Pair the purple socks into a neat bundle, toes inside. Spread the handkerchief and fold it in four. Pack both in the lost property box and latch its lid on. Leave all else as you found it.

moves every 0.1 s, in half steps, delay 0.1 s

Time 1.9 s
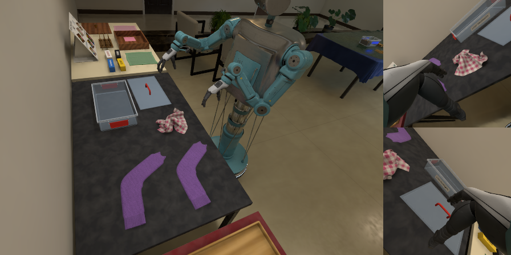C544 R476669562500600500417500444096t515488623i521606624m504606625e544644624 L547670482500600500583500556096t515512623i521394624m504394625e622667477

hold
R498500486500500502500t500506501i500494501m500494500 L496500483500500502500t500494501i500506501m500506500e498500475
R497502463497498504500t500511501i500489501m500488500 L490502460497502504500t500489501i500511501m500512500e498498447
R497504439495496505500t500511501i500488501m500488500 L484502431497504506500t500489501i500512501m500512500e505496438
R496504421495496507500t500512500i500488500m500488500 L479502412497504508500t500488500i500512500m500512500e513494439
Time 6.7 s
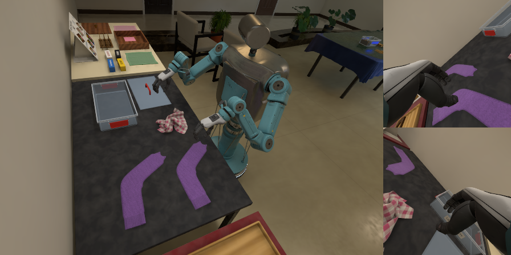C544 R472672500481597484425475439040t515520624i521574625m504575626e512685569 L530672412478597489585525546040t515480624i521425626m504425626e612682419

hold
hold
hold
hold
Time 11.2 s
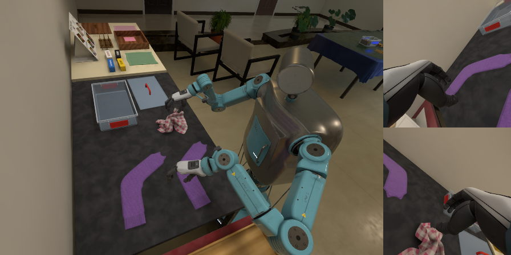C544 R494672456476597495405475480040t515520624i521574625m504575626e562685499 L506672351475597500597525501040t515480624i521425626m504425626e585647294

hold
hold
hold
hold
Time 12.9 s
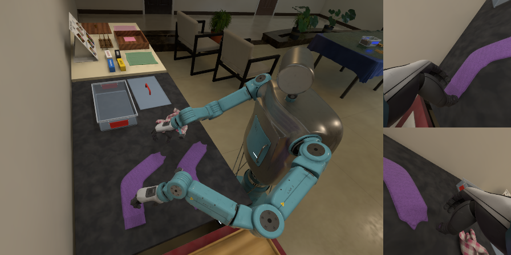C544 R480696414495600500403495525040t515520624i521574625m504575626e548671461 L473696332496600500600504503040t515480624i521425626m504425626e567651311

R480554446499516494500e486450445 L455552475
R487552464497510495500e494466461 L470550483498500498500
R493544481496506497500e497480479 L485544492
R497538493e497490492 L494538497
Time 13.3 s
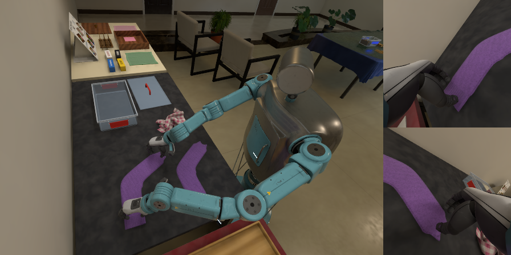C544 R476708403500600500407500536040t515520624i521574625m504575626e546662452 L465708327500600500600500503040t515480624i521425626m504425626e561652322

R500528498e498498500 L496528499500500500500
R500516500e500498502 L498518500
R500510500e498500502
Rt501499500
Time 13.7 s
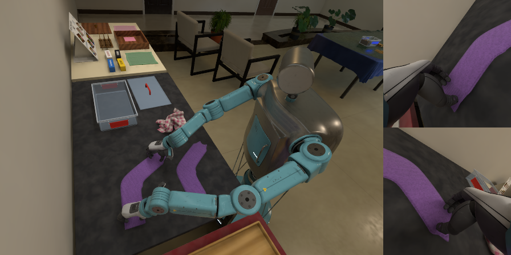C544 R476711403500600500407500536040t514520624i521574625m504575625e546661452 L464711327500600500600500503040t515481624i521425626m504426625e560653324

Lt501501500
hold
Rm500501500
Rt501505500i500496500m500495500 Lt501495500i500506500m500505500
L502508500
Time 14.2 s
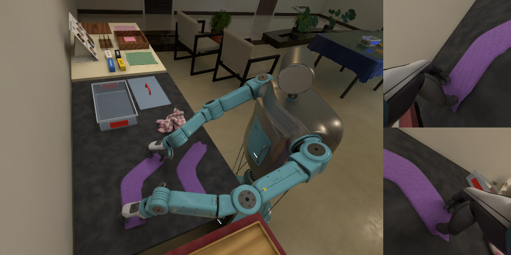C544 R476711403500600500407500536039t514520624i521574625m504574625e546662452 L464711327500600500600500503039t515480624i521426626m504426625e560654324

Ri500496500 L502510500i500506500m500505500
Rt501504500i500496500m500495500 Lt500496500i500506500m500505500
R502508502t500504500i500496500m500495500 Lt500496500i500506500m500505500
Rt500504500i500496500 Lt500496500i500506500m500505500
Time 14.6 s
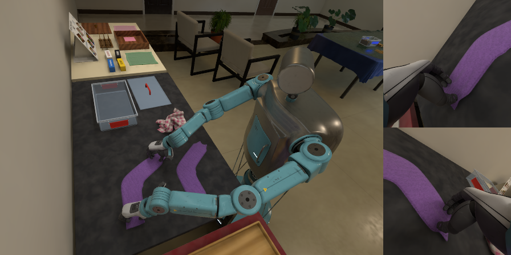C544 R476711403500600499407500536028t515524624i521568625m504566625e546662452 L464711327499600500600501503026t515476624i521435626m504434625e560654324

Rt500505500i500496500m500495500 Lt500495500i500506500m500505500
R500510502t500505500i500496500m500496500 Lt500495500i500506500m500505500
Rt500505500i500496500m500495500 Lt500495500i500506500m500505500
Rt500505500i500496500m500495500 Lt500495500i500507500m500505500
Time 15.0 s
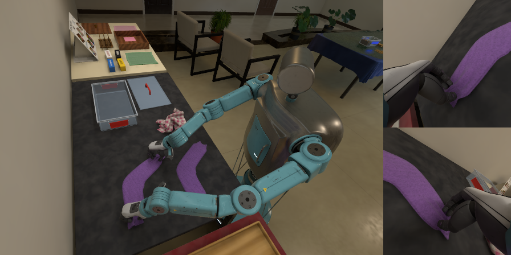C544 R476711403500600499407500536019t515528625i521563625m504561625e546662452 L464711327499600500600501503015t515471625i521442626m504440625e560654324

Rt500505500i500496500m500495500 Lt500495500i500507500m500505500
Rt500505500i500496500m500495500 Lt500494500i500507499m500505500
R500508502t501505500i500496500m500495500 Lt500494500i500507499m500505500
Rt501506500i500496500m500495500 Lt500494500i500506499m500505500
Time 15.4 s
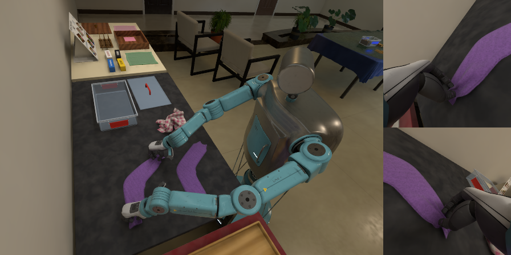C544 R476711403500600499407500536010t515532625i521559625m504556625e546662452 L464711327500600500600500503004t515467625i521448626m504445625e560654324

Rt500506500i500496500m500495500 Lt500493500i500505499m500505500
R500510502t500506500i500495500m500495500 Lt500498499m500506500
Rt500506500i500495500m500495500 Lt500496498i500502499m500504499
Rt500507500i500495500m500495500 Lt501484495i499508497m500505497
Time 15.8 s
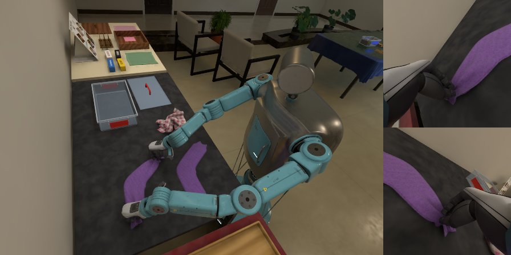C544 R476711403500600499407500536001t515537626i521554626m504550626e546662452 L464711327500600500600500503001t515467625i521452625m504450626e560654324

R500510502t500502499i500494499 Lt502474491i498513494m500506496
Ri500493499m500498499 Lt504467487i497517492m501509495
Rt501511497i500495498m500496498 L500510498
Rt502522493i499490495m501494496
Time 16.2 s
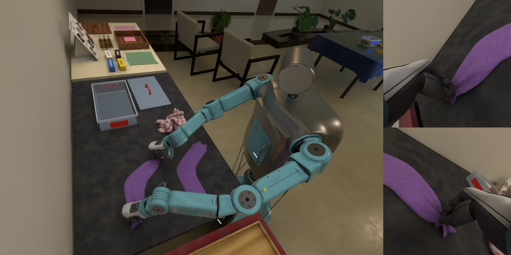C544 R476711403500600499407500536000t515536626i521550626m504549626e546662452 L464711327500600500600500503000t515465625i522453625m505449626e560654324

Rt503531488i498485493m501490495
Rt504533486i498484492m501489494
Rt504534486
hold
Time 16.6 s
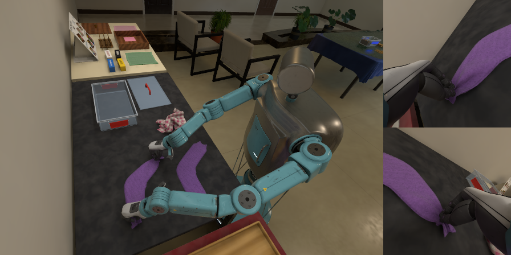C544 R476711403500600499407500536000t515540625i521546624m505550626e546662452 L464711327500600500600500503000t515465625i522453625m506449626e560654324

hold
R504494499m500488494 L506496499
R510478498e490486513 L510480499
R514460498e483476522 L518460503500498500500
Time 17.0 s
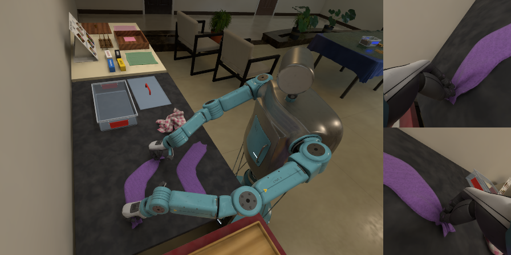C544 R477709403500600500407500536000t517539626i521547624m509550627e545661454 L465710327500600500600500503000t515464625i522453625m506450626e561653321

R519450505502498500500e480474529 L525448510
R526450516e477476543 L534448519500496500500
R528452528500496498500e479480558 L540450530500496500500
R534456543500492498500e486492569 L550454544500494500500
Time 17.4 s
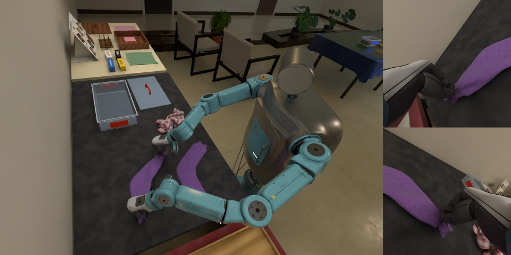C544 R482699406500600500406500534000t516539626i521547624m508550627e540656463 L472699331500600500600500506000t515464625i522453625m506450626e566651312

R537460554500492498500e491500575 L557458553500492498500
R538462558500492498500 L562462558500492498500
R538462558500492498500 L560462557500492498500
R538462558500492498500 L561462555500492498500
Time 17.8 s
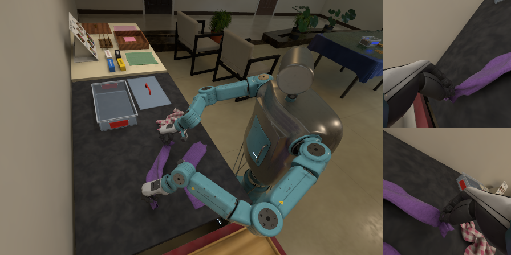C544 R490690418500600500404500528000t516539626i521547624m508550627e539656479 L484690343500600500599500512000t515464625i522453625m506450626e571649307

R534464556500492498500 L557464553500492498500
R529470547500492498500 L548470545500492500500
R523476536500494500500 L537478536
R511488520 L521488519500498498500
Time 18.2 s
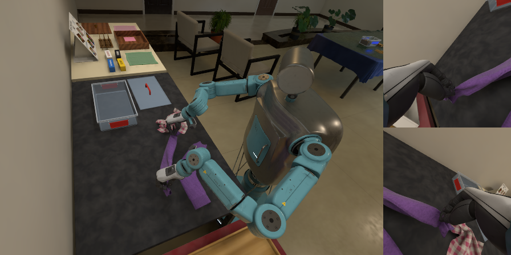C544 R497684428500600500403500523000t516539626i521547624m508550627e540655490 L495684352499600499598501517000t515464625i522453625m506450626e571649306

R503496508
hold
hold
hold
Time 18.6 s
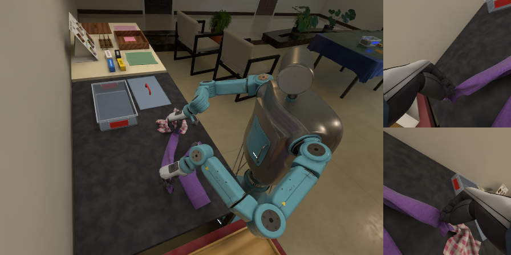C544 R497683429500600500403500522000t516539626i521547624m508550627e540655491 L496683353500600500598500517000t515464625i522453625m506450626e571648306

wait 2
R514502498e500496502 L514502500
R529504496e499490506 L531504498
R543506494e499488510 L543506496
R549510495e499488510 L551508495
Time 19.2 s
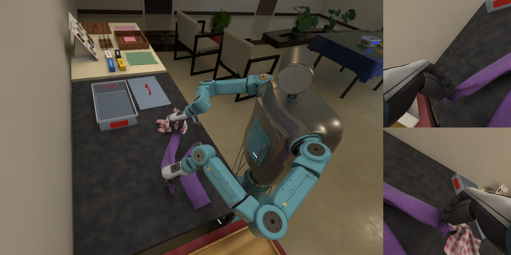C544 R501684428500600500403500522000t516539626i521547624m508550627e540654492 L500684353500600500598500517000t515464625i522453625m506450626e574649303

R553514496e499488510 L555514498
R553516494e497488508 L555518498
R553522496e497490506 L553522498
R549526497e497490504 L549526497
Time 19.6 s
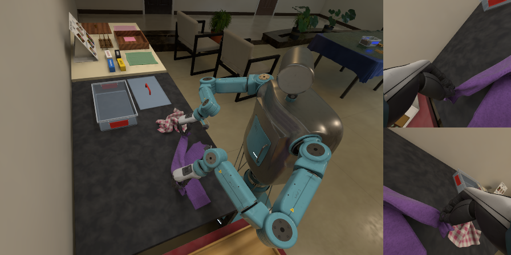C544 R512687427500600500403500522000t516539626i521547624m508550627e540651494 L511687352500600500598500517000t515464625i522453625m506450626e580650298

R545530499e499492504 L545528499502500500500
R543532498500498498500e498494502 L542532500
R541532498e496490499 L539534498
R536534499e497492495 L537534497
